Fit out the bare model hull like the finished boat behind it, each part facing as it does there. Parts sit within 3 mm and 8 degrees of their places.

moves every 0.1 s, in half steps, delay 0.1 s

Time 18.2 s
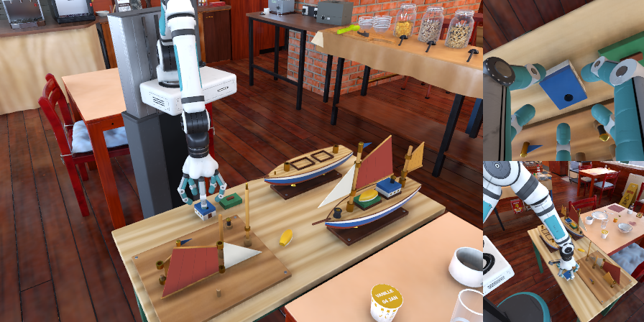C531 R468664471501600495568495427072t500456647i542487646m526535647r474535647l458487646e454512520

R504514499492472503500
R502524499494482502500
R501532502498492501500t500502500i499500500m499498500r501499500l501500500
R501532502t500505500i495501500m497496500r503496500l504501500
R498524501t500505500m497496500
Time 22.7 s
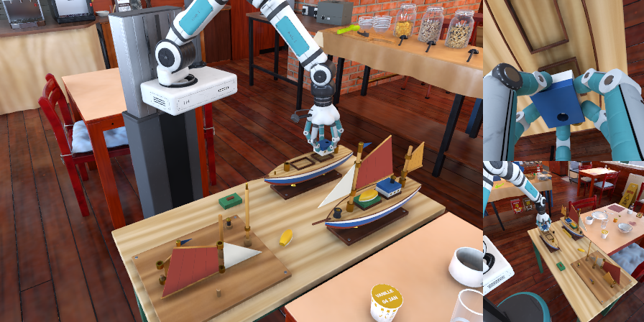C531 R569646519509600498567495574048t500466646i527492646m517522646r480528646l469490646e494515551

hold
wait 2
R497498497i483493493m481492491r514480489
R496498495
hold
hold
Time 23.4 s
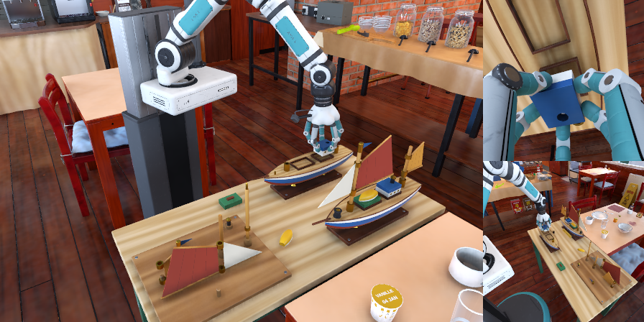C531 R569646518510599498567495574048t500466646i527492646m517522645r479527646l469490646e494515550

hold
R496498501
R496502506499498503500
R495504508
R496506506499500503500
R497508503
R496508501i484493494m481493492r514479489
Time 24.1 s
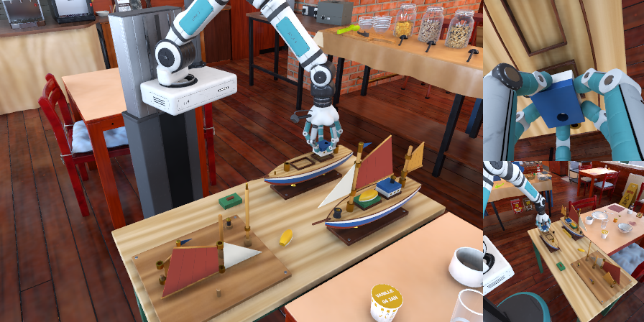C531 R569647519508600498567496574048t500466646i527492646m517522645r479527646l469490646e495515551

R496508501
R497508499
R498508501
R498508501
R496508501
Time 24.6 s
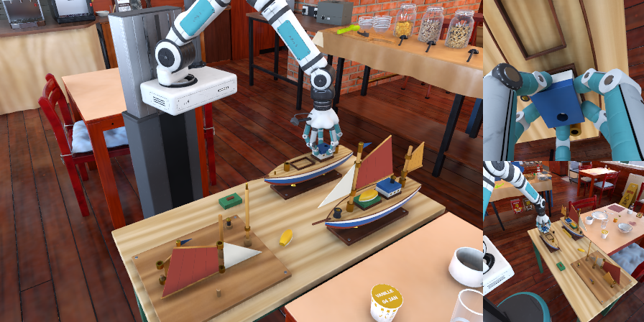C531 R569650520508600497567497574048t500466646i527492646m517522645r479527646l469489646e497517550

R497508499
R497506499
R498502501
hold
hold
